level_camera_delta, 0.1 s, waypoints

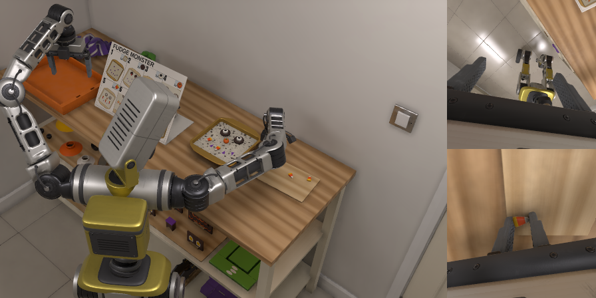R 247 1450 1524, 0 100 0, -38 0 -93, 25. L -471 1023 1456, 0 100 0, 100 0 -7, 110. Base. Camera 1477, 3 68 73, 100 -4 0

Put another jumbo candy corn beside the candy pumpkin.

R500470500500500500490 L499499500 B500500500
